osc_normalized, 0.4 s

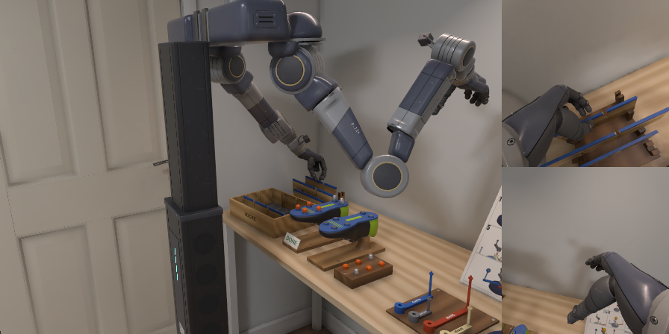R 521 -266 514, 23 54 -81, 97 -7 23, 96, tips 15 -12 123, 21 106 124, 4 106 125, -13 107 122, -28 104 102. L 578 425 129, 2 -29 -96, -100 -6 0, 14, tips 15 -33 123, 24 -62 125, 6 -62 125, -10 -40 65, -21 -39 59. Base. Camera -432 -1042 664, 41 87 -26, 90 -44 -4

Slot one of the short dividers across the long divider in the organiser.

[0.001, 0.002, 0.000, 0.000, 0.000, 0.000, -1.00, 0.000, 0.000, 0.000, 0.000, 0.000, 0.000, 0.000, 0.000, 0.000, 0.000, 0.000, 0.000, 0.000, 0.000, 0.000, -0.002, 0.000, -0.116, 0.000, 0.000, 0.000, 0.62, 0.003, 0.009, -0.004, 0.000, -0.001, -0.002, 0.000, 0.000, -0.002, 0.003, 0.000, 0.002, -0.001, 0.001, 0.002, 0.000, 0.000, 0.000]
